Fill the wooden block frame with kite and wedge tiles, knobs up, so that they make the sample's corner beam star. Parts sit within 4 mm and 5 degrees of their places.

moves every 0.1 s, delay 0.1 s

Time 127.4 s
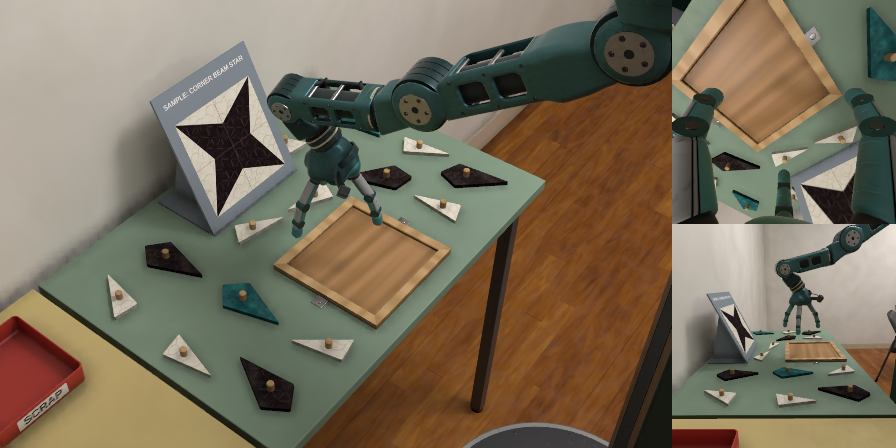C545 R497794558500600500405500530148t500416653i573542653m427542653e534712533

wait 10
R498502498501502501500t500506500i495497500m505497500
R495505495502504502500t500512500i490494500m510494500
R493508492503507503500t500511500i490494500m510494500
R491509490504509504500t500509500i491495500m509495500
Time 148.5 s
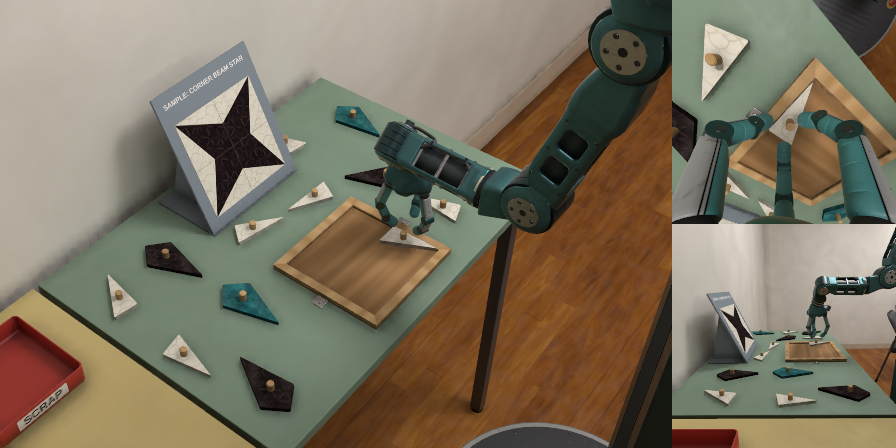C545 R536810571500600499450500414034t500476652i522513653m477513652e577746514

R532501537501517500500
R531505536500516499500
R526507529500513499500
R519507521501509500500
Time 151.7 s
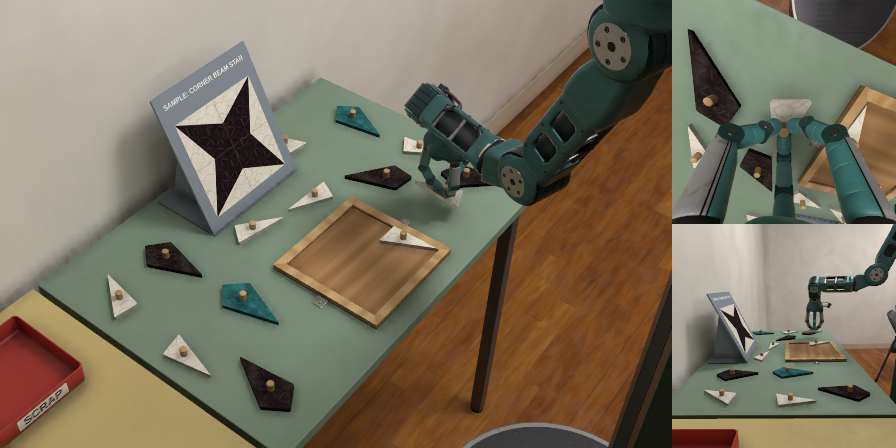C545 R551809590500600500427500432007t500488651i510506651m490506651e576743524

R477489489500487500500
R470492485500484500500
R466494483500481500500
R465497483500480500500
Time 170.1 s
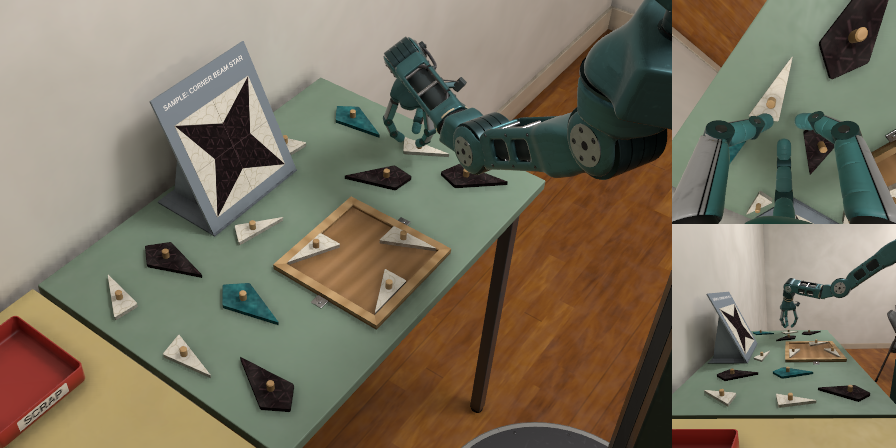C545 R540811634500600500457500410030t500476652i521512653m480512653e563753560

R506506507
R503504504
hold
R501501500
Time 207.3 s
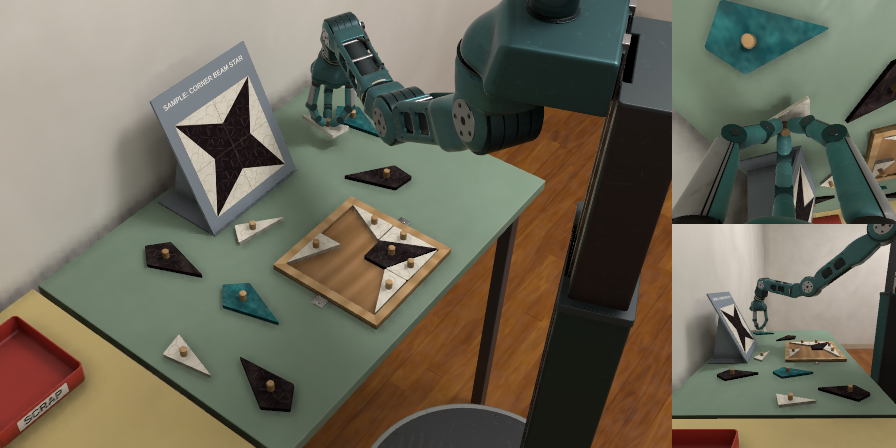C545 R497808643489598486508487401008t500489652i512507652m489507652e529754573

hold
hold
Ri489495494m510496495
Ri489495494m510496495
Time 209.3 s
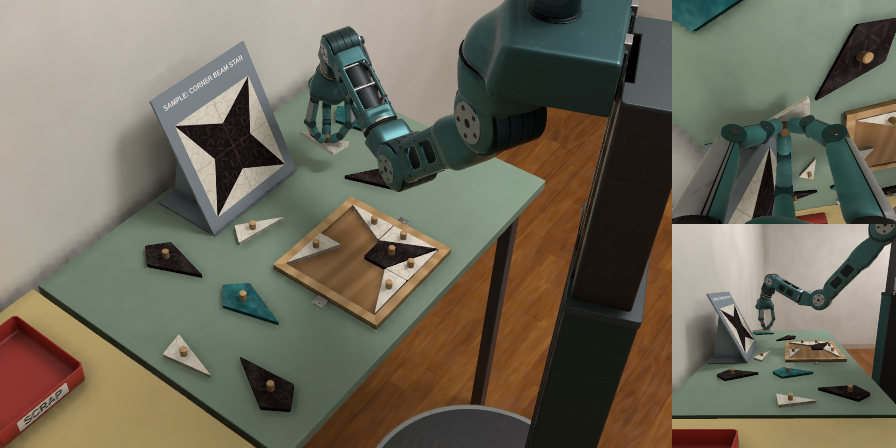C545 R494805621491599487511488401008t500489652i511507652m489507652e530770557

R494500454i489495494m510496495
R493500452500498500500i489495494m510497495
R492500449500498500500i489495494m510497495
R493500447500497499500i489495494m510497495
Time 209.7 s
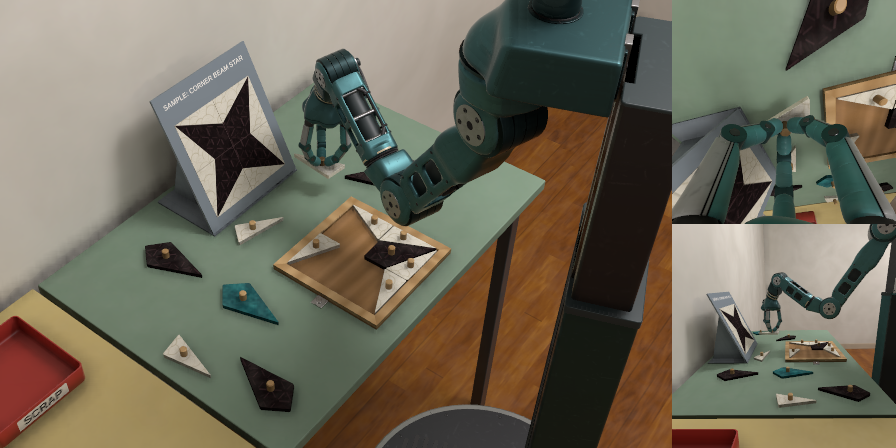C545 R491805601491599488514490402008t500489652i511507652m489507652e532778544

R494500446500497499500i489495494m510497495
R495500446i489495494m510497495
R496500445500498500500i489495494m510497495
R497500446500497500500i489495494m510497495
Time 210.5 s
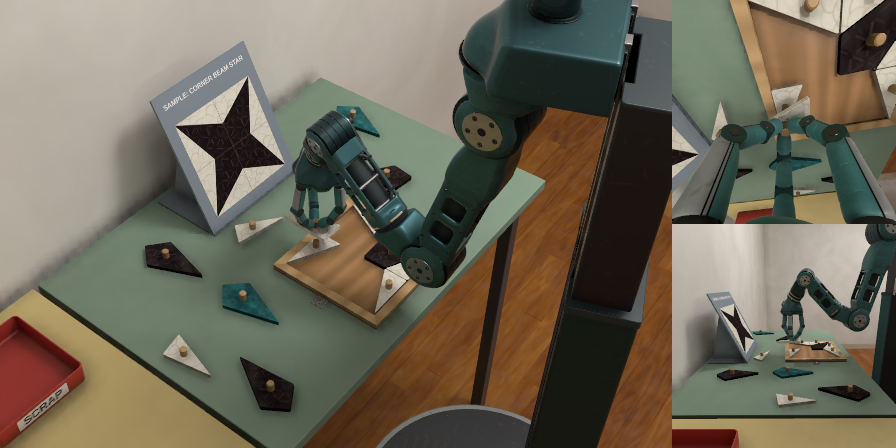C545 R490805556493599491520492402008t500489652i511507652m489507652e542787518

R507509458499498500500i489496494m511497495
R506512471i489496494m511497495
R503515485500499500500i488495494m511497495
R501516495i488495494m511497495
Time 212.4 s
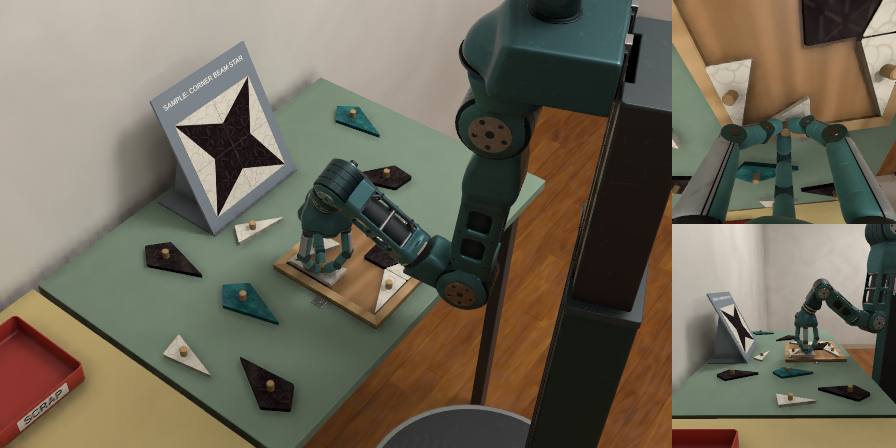C545 R492816543493599490523491403008t500489652i511507652m489507652e554789511

R498506499i488496494m511497495
R497504498i488496494m511497495
R497502498i488496494m511497495
Ri489496494m511497495
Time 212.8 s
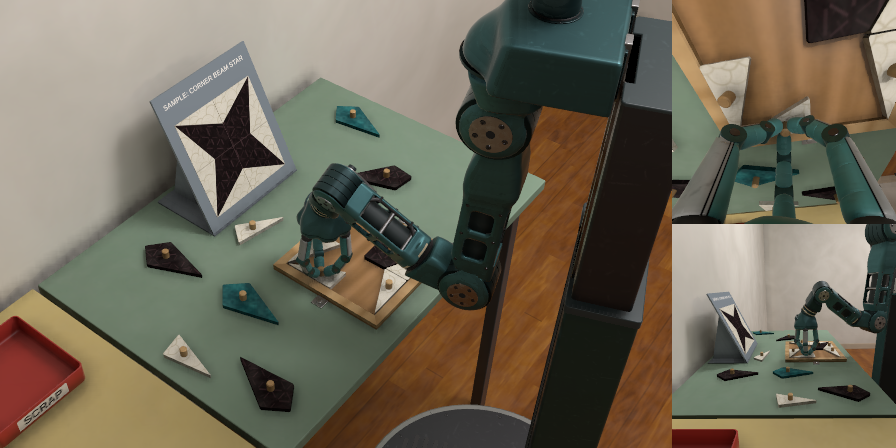C545 R492817543494599490523492403008t500489652i512507652m489506652e554789511

Ri489496494m511497495
Ri488496494m511497495
Rt500505498i491497496m509498496
Rt500502499i496499498m503499498
Rt500499500i501500500m499500500
Rm499501500
Rt500498500i501501500m498501500
Rt500497500i502501500m498501500
Rt500492500i504503500m496503500
Rt500487501i509505500m493504501
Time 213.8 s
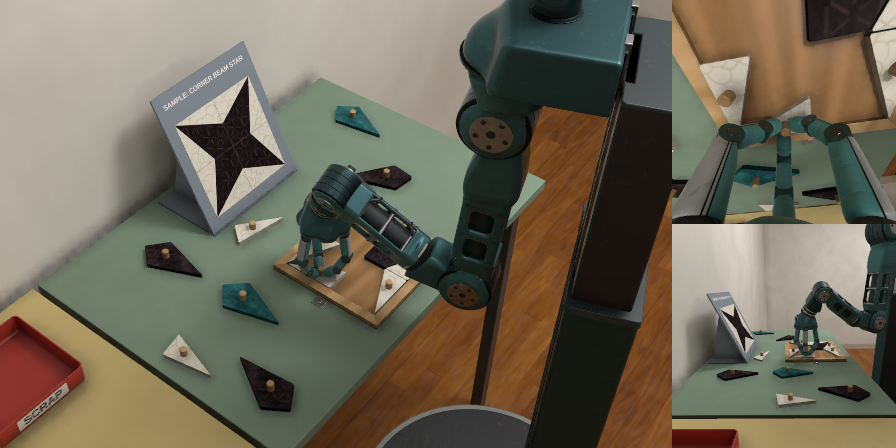C545 R492817543493599490523492403012t500488651i514508652m487508652e554789511

Rt500486502i510506501
Rt500488502i510506501
R500499500t500498500m498501500
R500491500t500503500i507504502
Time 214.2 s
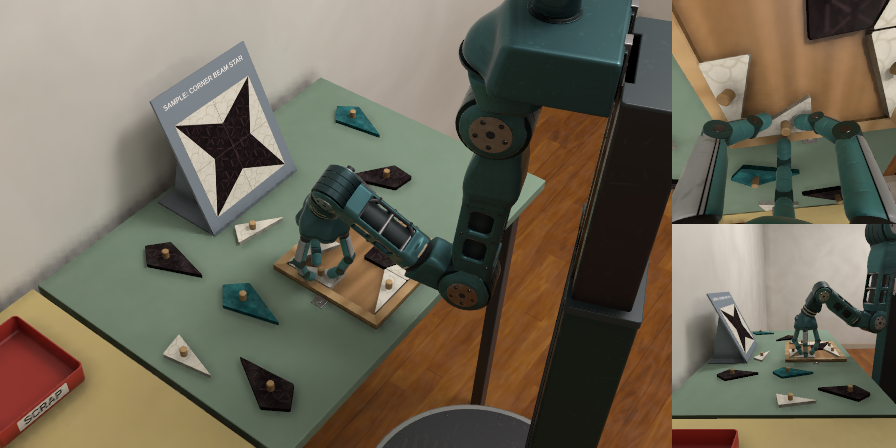C545 R491817542493599490523491403034t500472653i522512651m480511653e554789511

R501481501
R504478509501501499500i498499500
R509483519501503499500i495497500
R515489531501505499500i494497500
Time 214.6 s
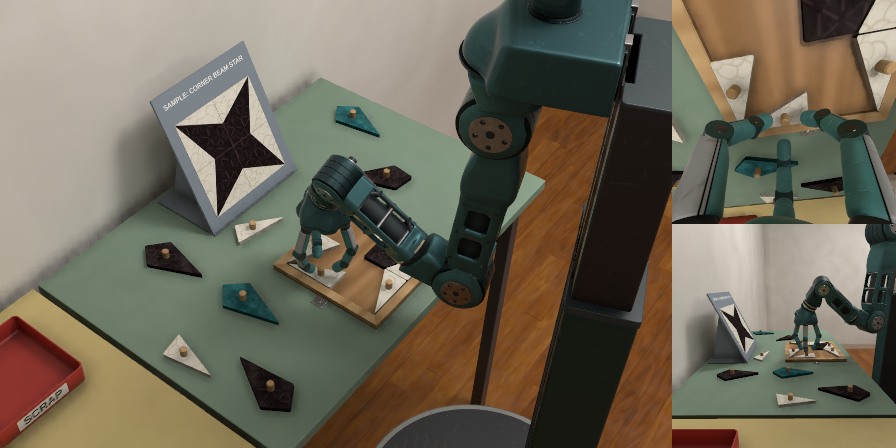C545 R492811545494599491522492403035t500476653i526515653m480512652e550789513

R520492541501505498500i496498500
R522495547502506498500
R523499547502506498500
R523500548502507498500
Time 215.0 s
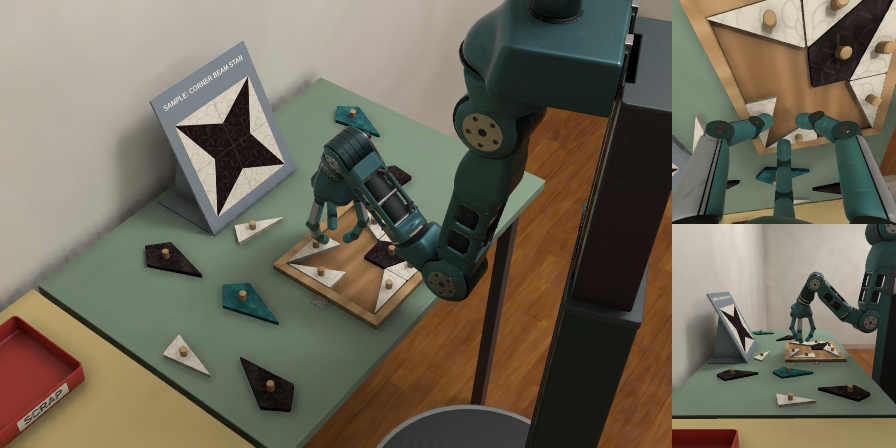C545 R500808562495600492514493401031t500476653i521512653m480512652e548788517

R523501548502507498500
R523501548503506498500
R524501548503506498500
R523501548503506498500
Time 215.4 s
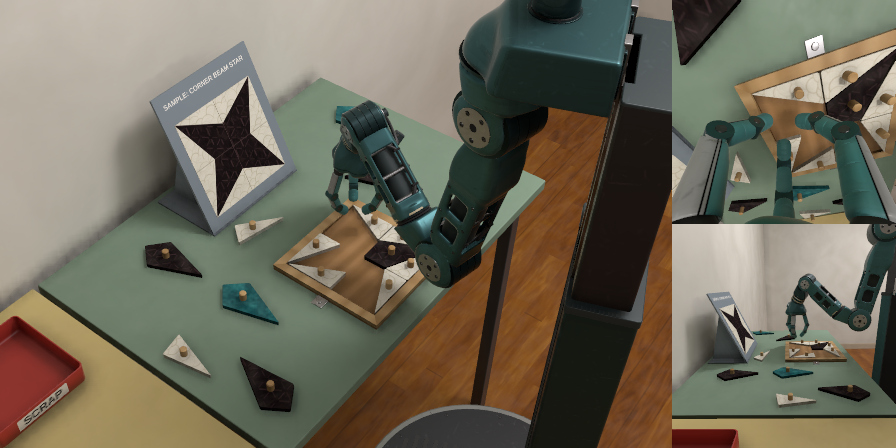C545 R509808579497600494506495400031t500476653i521512653m480512652e546787523

R523501548503507498500
R523503547503507498500
R523505546503506498500
R519507539503505498500
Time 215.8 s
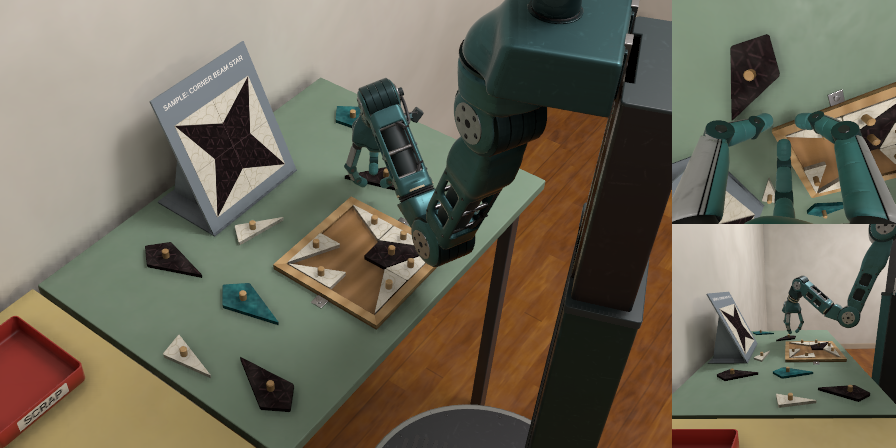C545 R520809601499600498495498400031t500476653i521512653m480512652e545784535

R514508530502504499500
R508508518
R504506510502501500500
R501504504
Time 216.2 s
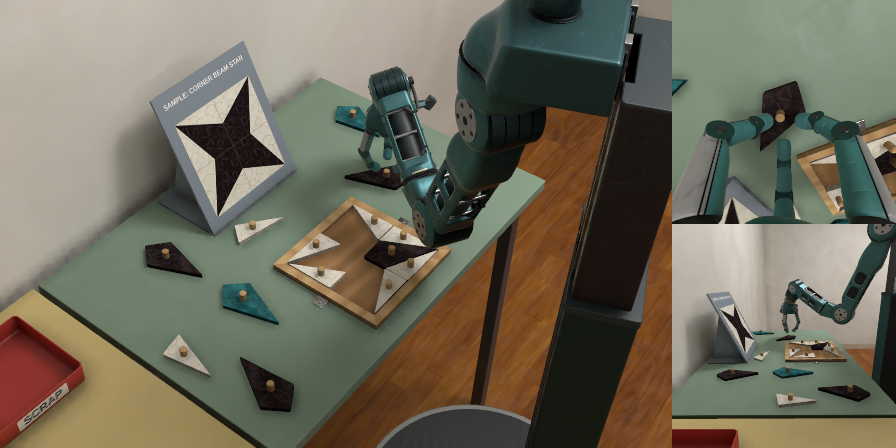C545 R525812612500600499491499400031t500476653i521512653m480512652e545783540

R501503501
hold
hold
hold
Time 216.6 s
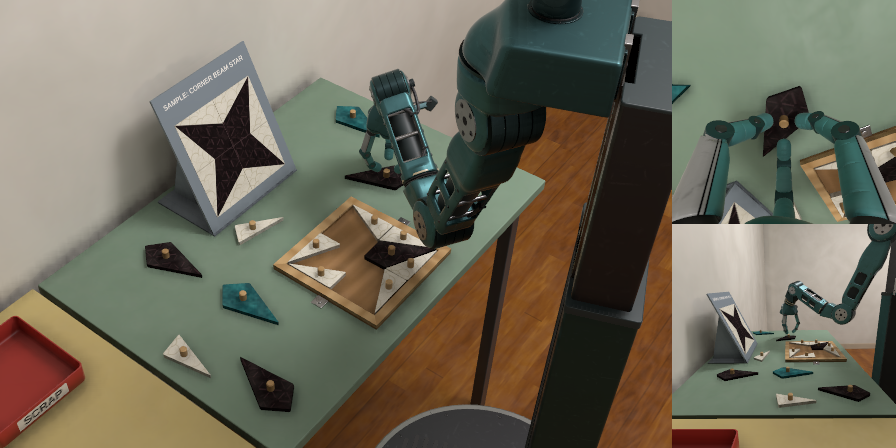C545 R525813613500600501490501400031t500476653i521512653m480512652e545783539

R499508500499501500500t500506500i495497500m504498500
R499515500t500511500i490494500m509495500
R499516500t500503499i496498498m504498499
R500510500t500510495i486492493m514492493
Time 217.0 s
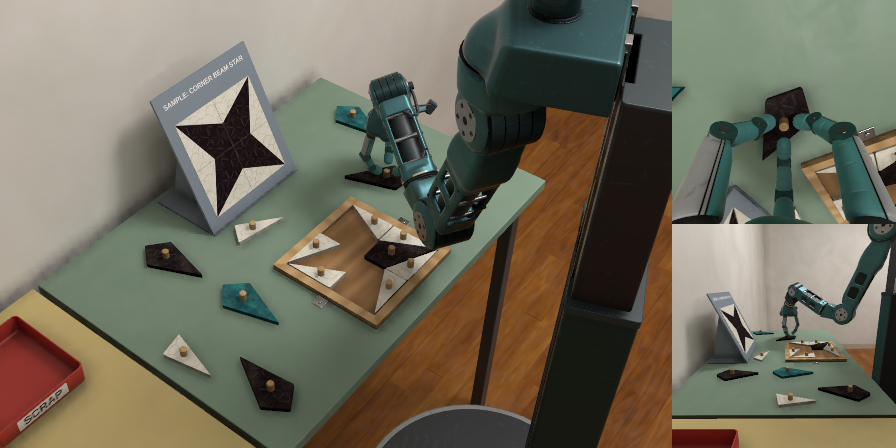C545 R525817613500600500489500401018t500483653i515509653m484509653e545784538

Rt500504500i496498500m503498500
Rt500502501i499499502
Rt500502499i496498498m504498498
Rt500511493i485491489m516491489
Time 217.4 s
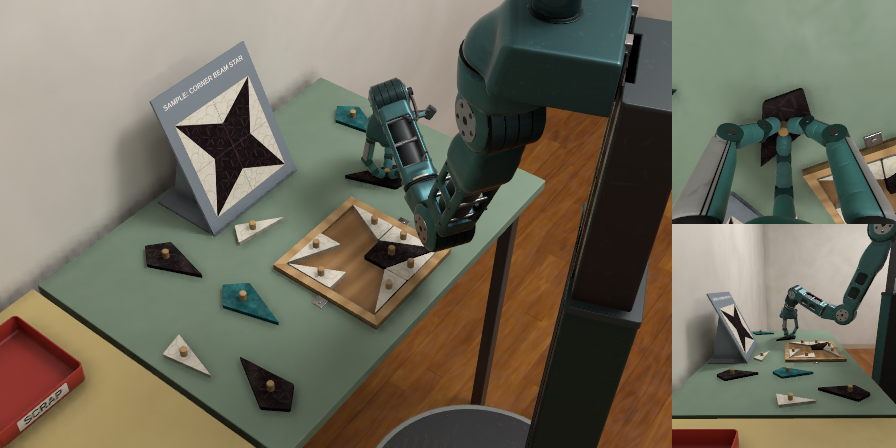C545 R525819613500600500490500401011t500486652i512507652m488507652e546784538

Rt500515490i480489484m521488484
R500499500i482490487m519489487
R500493500t500516491i481489486m521488485
R500485500t500517490i479488484m522487483
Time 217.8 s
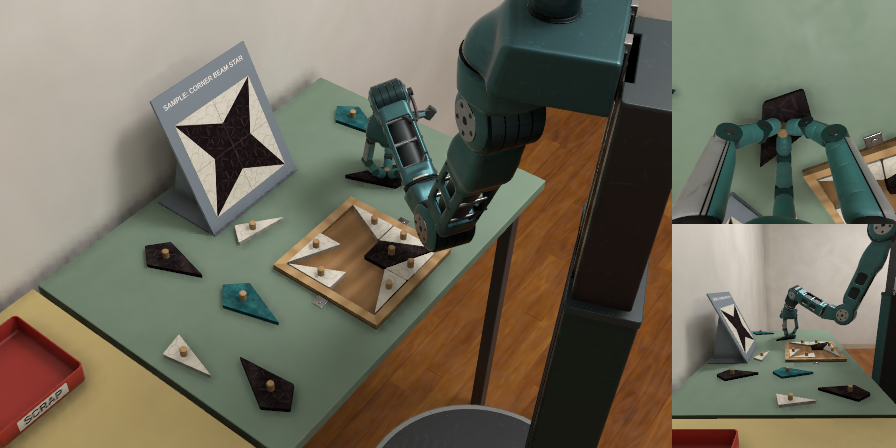C545 R525819613500600500490500401007t500487650i509505650m490506650e546784538

R500478500
R499475500
R499483500
R500493500
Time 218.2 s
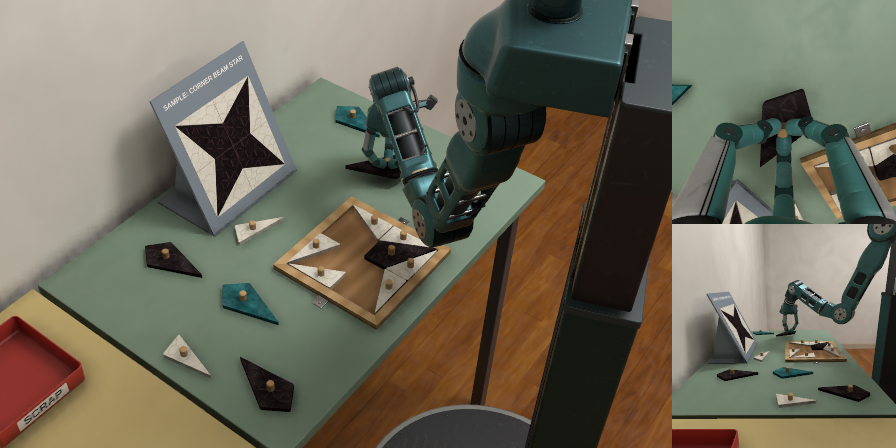C545 R525810613500600500489500401007t500487650i509505650m490506650e544782541

hold
hold
R496495492500499500500
R491490482500498500500
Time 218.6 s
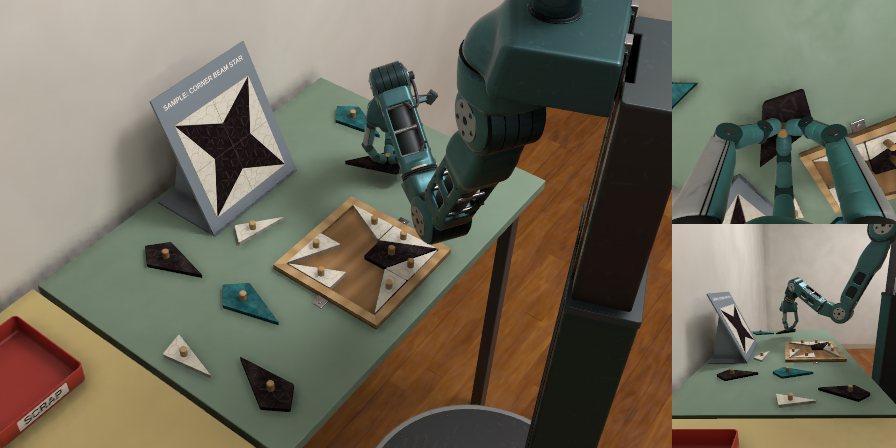C545 R525809613500600500490500401007t500487650i509505650m490506650e544782541

R483489468500497499500
R477491457500497499500
R473495451500497500500
R471498451499497500500
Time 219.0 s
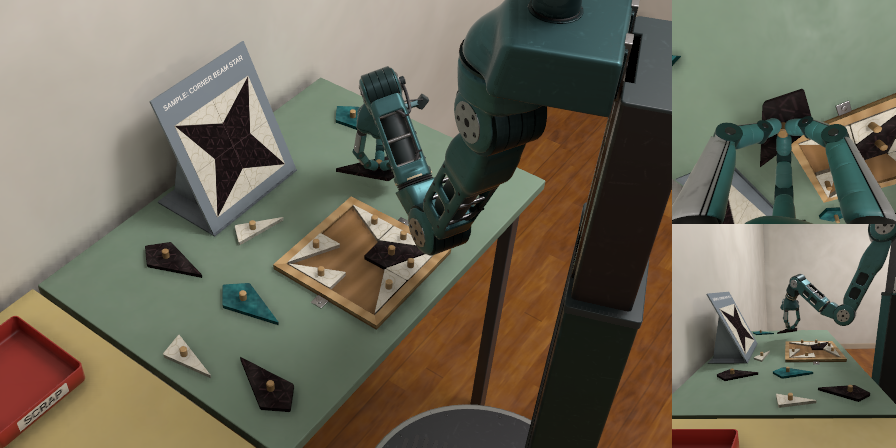C545 R518805599501600501494501400007t500487650i509505650m490506650e543785532

R471500451499496500500
R472500451499496500500
R475501449499496500500
R478501448499497501500
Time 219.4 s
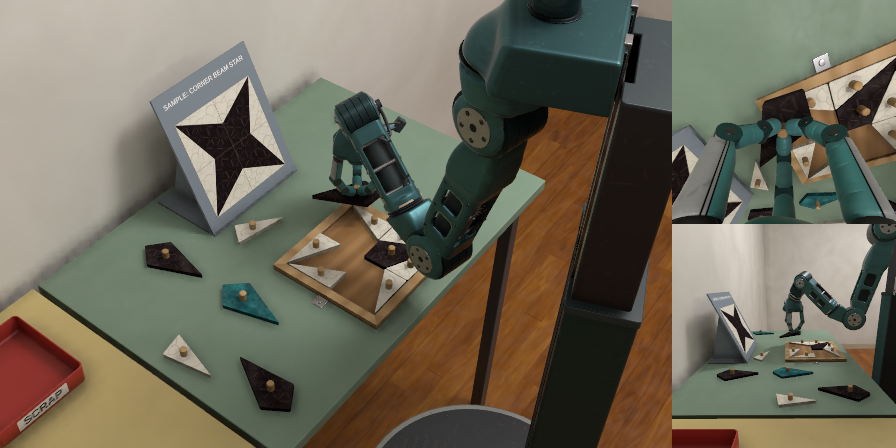C545 R506805579501600501499501400007t500487650i509505650m490506650e543787522

R483504447499497501500
R488507449499497500500
R494510459499497500500
R498512472
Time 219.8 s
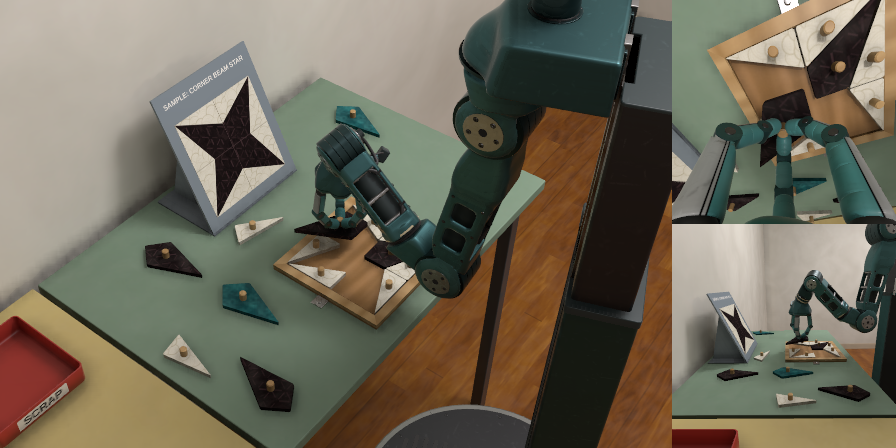C545 R500807558501600501503501400007t500487650i509505650m490506650e548789514

R500515486
R500516495
R499512499
R499507500
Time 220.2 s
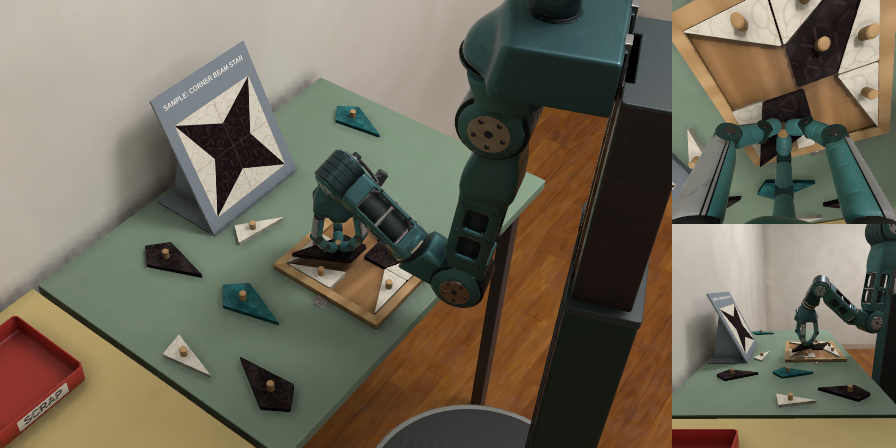C545 R500813552501600500504500400007t500487650i509505650m490506650e552789512

hold
hold
R501500500
hold
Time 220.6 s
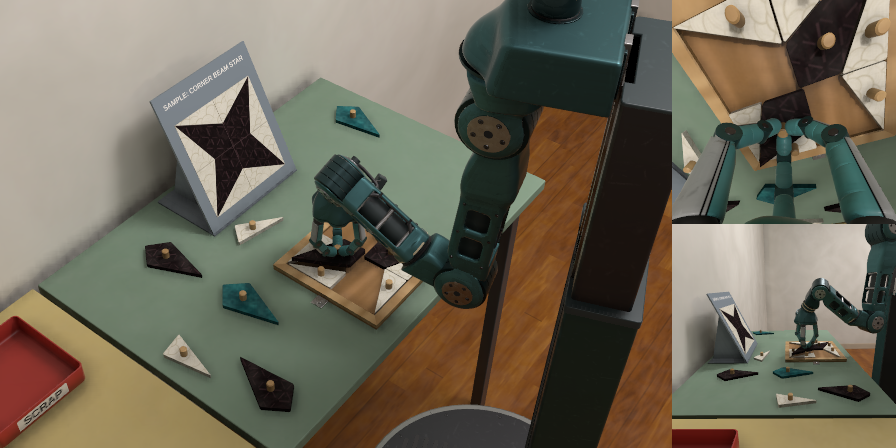C545 R500814552500600500504500400007t500487650i509505650m490506650e553789512

hold
hold
R499501501500500498500
R498501501501500496500
R497502501501500495500
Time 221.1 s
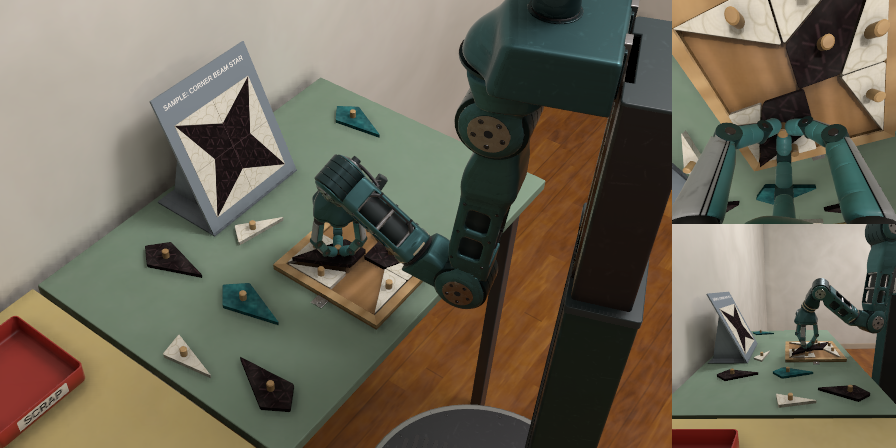C545 R500814552502600500504500400007t500487650i509505650m490506650e552789512

R497504500501500495500
R496504500m522486483
R495502499
R496502499499500502500
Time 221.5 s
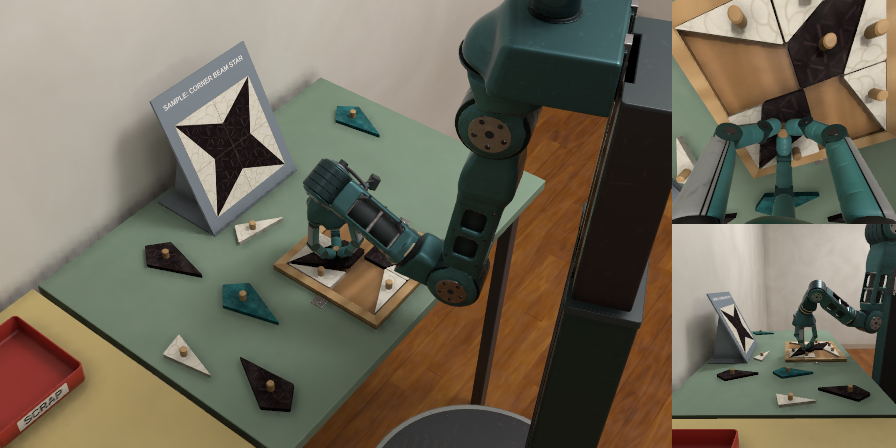C545 R498815552508600501504501400007t500487650i509505650m490506650e549789513

R499504499499500504500
R501506500499500505500
R501506500500500505500
R501504500m522486483
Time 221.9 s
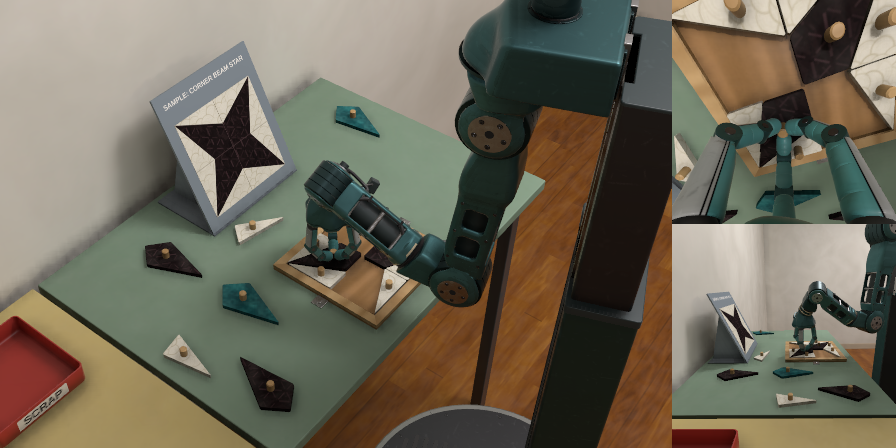C545 R498817552503600500504500400007t500487650i509505650m490506650e551789512

Rm522486483
Rm522486483
Rm522486483
Rt500513493i483491489m517489488
Rt500504498i494497497m506496497
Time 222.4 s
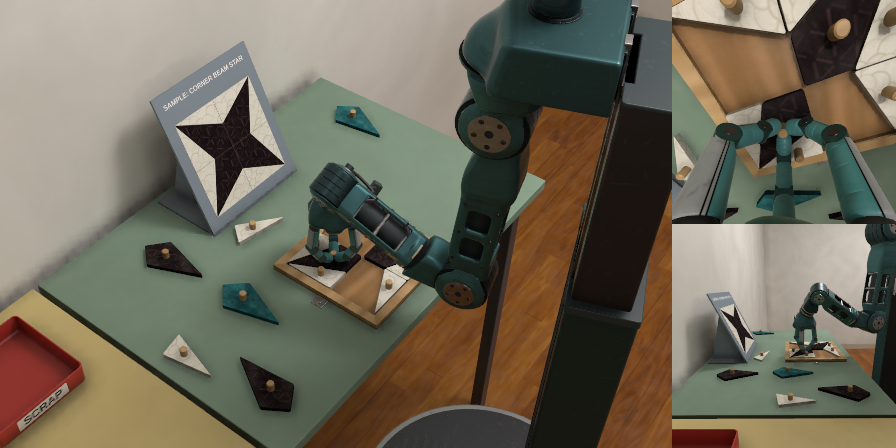C545 R498818552501600500504500400007t500487650i509505650m490506650e553789511

Rt500499500i501500500m499500500
Rt500499500
Rt500498500i501501500m499501500
Rt500498500i502501500m499501500
Rt500494500i506503500m495503500
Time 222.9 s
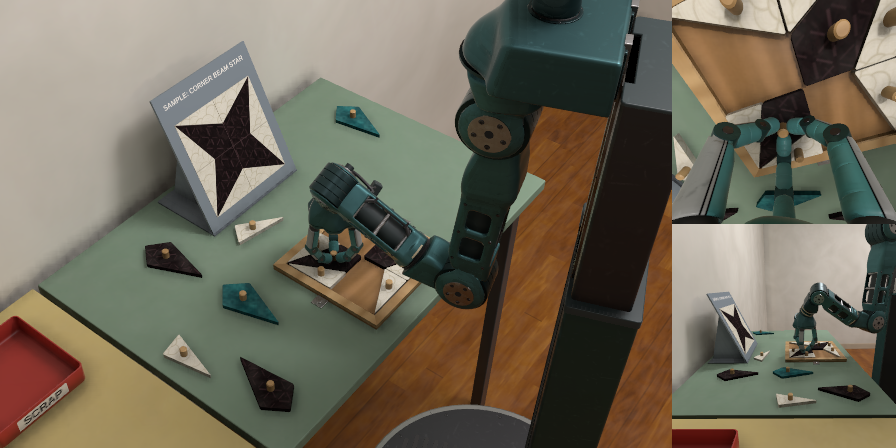C545 R498818552501600500504500400012t500485651i511506650m488507650e553789511

Rt500493501i508504501m493504501
Rt500492502i507504502
Rt500493502m495503502
R500499500t500494502i503502501m496502502
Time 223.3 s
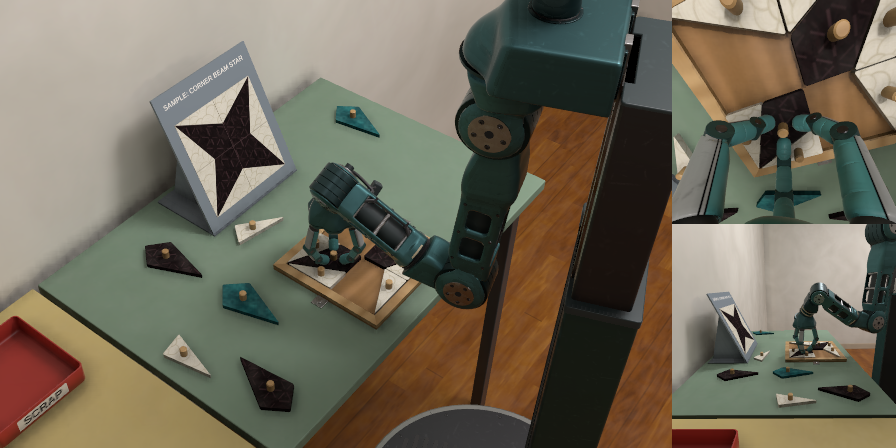C545 R498818552501600500504500400026t500478651i518510651m482510651e553789511

R500490500t500495502
R499480499500499500500t500496501i502501501
R492478494500498500500t500501500
R483483487500496500500t500503499
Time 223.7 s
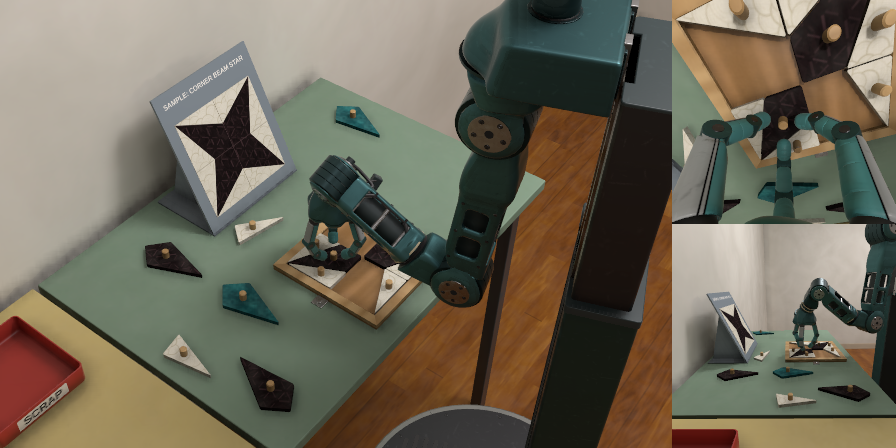C545 R498812552500600501505500400034t500472653i521512652m479512653e551789512

R471489478500494500500
R463493472499493500500t500502500
R458496469499492500500
R457499470500491500500t500501500
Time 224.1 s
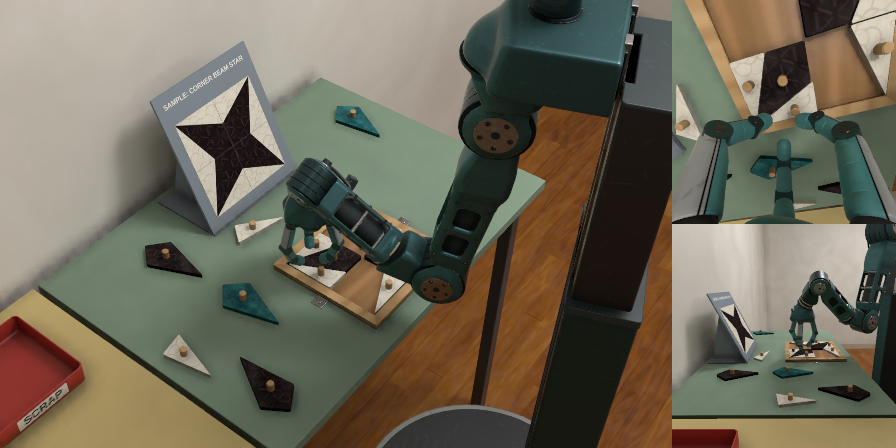C545 R485808542501600500513500401032t500476653i521512653m479512653e542788513

R457501471500491500500
R457501471499491500500
R458501470499492501500
R458501469499492501500
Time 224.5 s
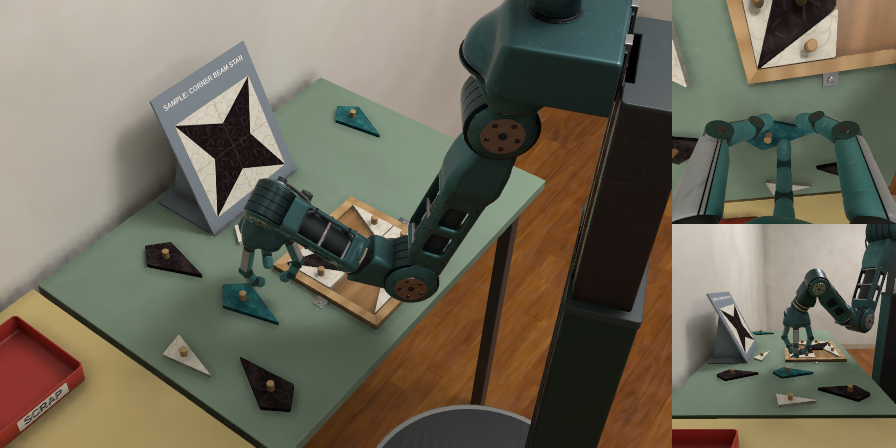C545 R468808530501600501526500403032t500476652i521512653m479512653e530785511

R459501468500491501500
R459501467500491501500
R461501465500491501500
R463501464499492501500
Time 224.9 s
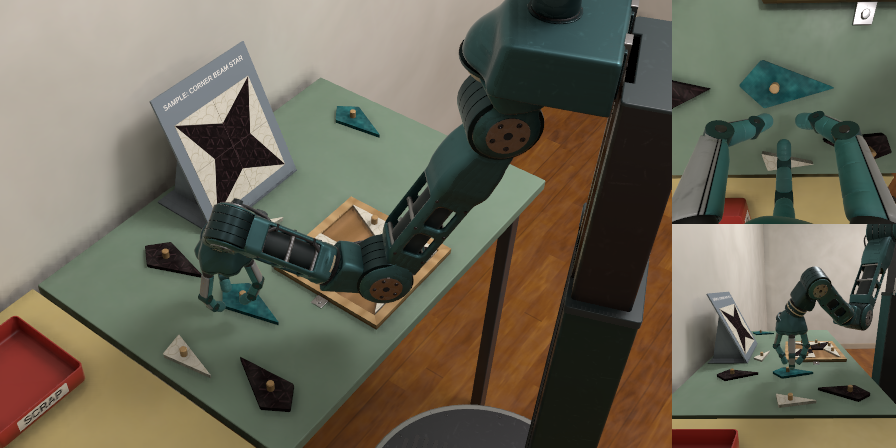C545 R451809517501600501538501407032t500476652i521512653m479512653e518780506

R466504463499492501500
R471506464499492500500
R478507470500494500500
R485507478500496501500
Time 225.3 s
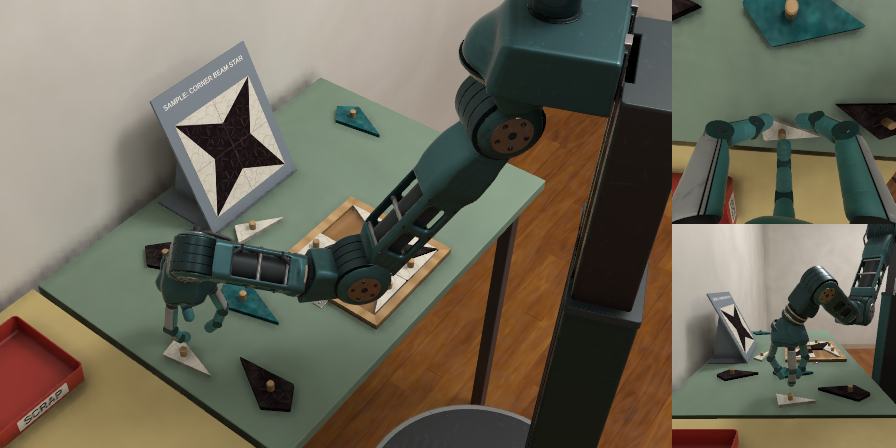C545 R436811500501600501549500413032t500476652i521512653m479512653e506772499

R492507487500497501500
R496506493
R499504498
hold
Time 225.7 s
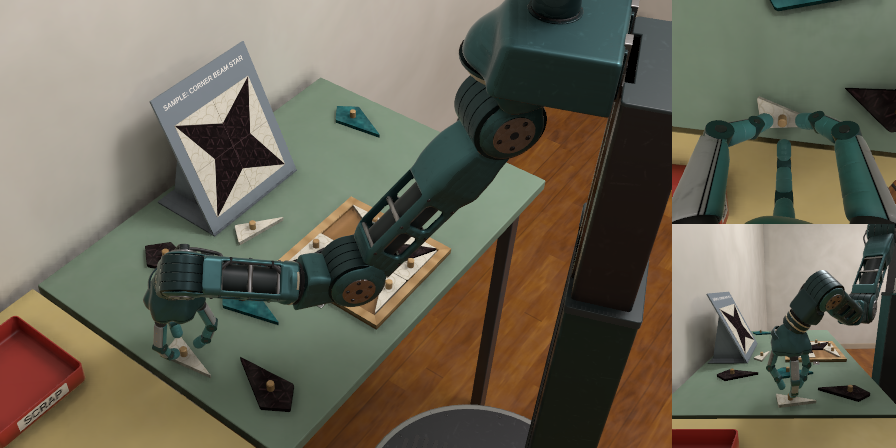C545 R434814496501600501551500414032t500476652i521512653m479512653e505771497

R500501500
hold
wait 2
R499507501t500506500i494497500m505497500
R498513501499500500500t500511500i490494500m510494500
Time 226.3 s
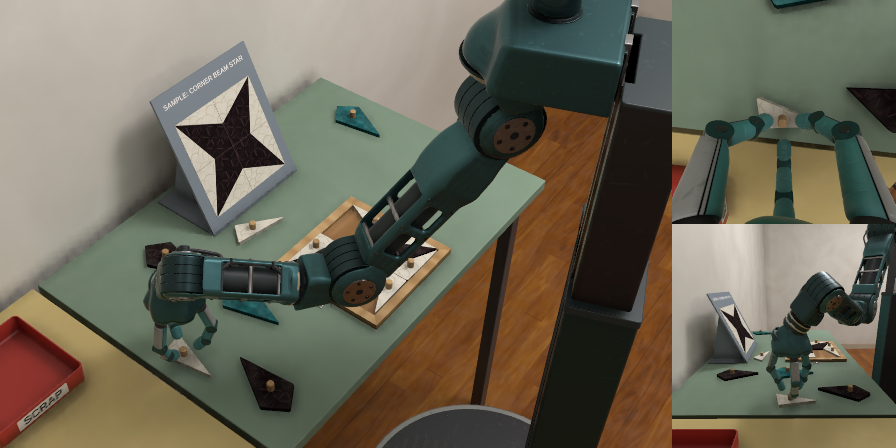C545 R434814496500600501551500414031t500476652i521512653m479512653e505771497

R499513501t500503499i495497498m505497498
R500509501t500511495i486492492m515492492
Rt500504500i496498500m504498500
Rt500505499i494496498m506497498
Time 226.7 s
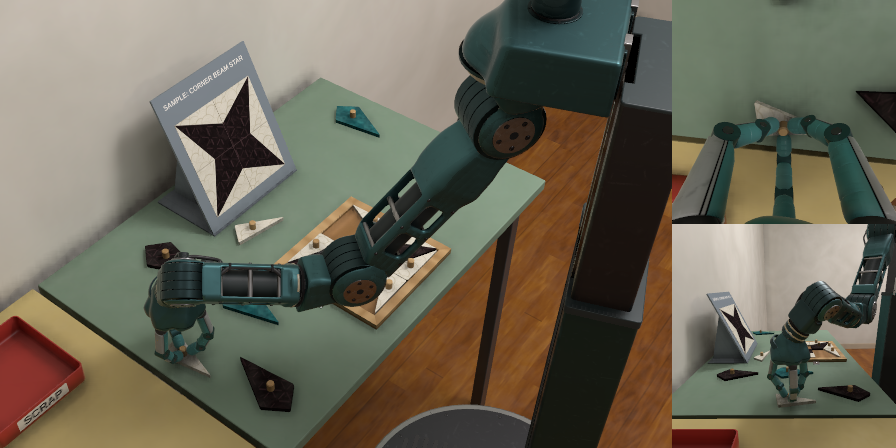C545 R434819497500600500551500414009t500486651i511506650m489506650e506771497

Rt500512494i485491491m515491491
Rt500519488i476486481m524486481
Rt500517490i479488484m521488484
R499499500t500515491i480489486m520488486
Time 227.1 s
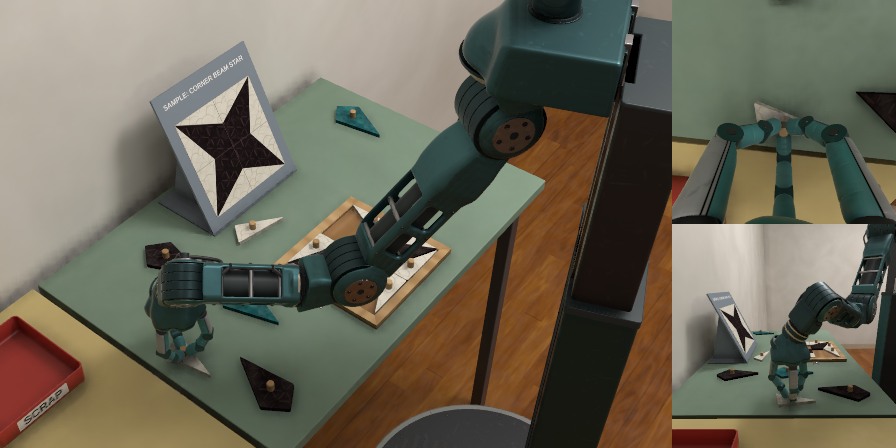C545 R434819497500600500551500414007t500488651i510506650m490506650e506771497

R500493500m520488486
R500485500t500516490i480488485m521488485
R500478500
R499475500
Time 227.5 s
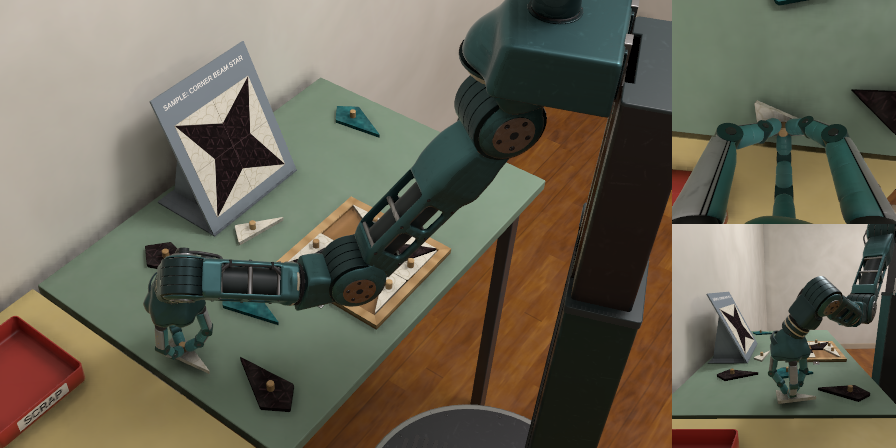C545 R434814497500600500551500414007t500487651i509505650m490506650e505771497

R500483500t500517490i478488484m522487484
Rt500518490m523487483
hold
hold
R504495504
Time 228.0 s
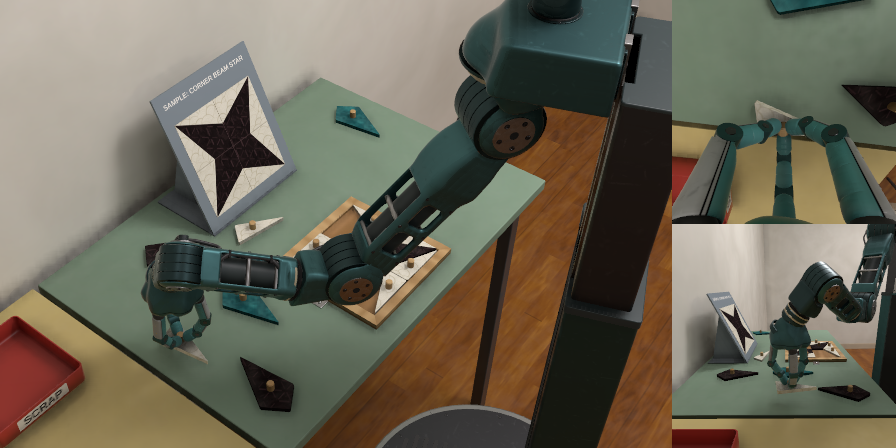C545 R434810497500600500551500414007t500487651i509505650m490506650e504770497

R510491510500501500500
R519490518
R527492523500502500500
R533494525500502500500
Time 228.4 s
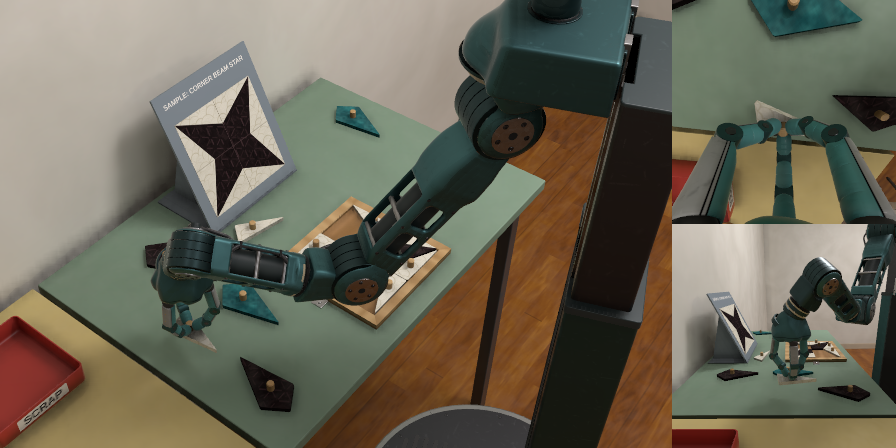C545 R441806503500600500549500413007t500487651i509505650m490506650e509774500

R536496525500503500500
R540498524501503500500
R542499523501503499500
R545500521500503499500
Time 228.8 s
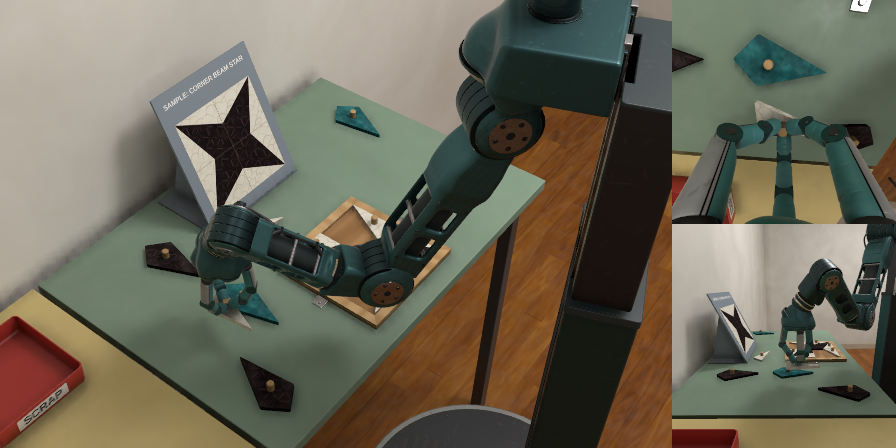C545 R456805513499600500546500411007t500487651i509505650m490506650e521781505

R547500520500503499500
R550500520500503499500
R552500519501503499500
R552501519500503499500
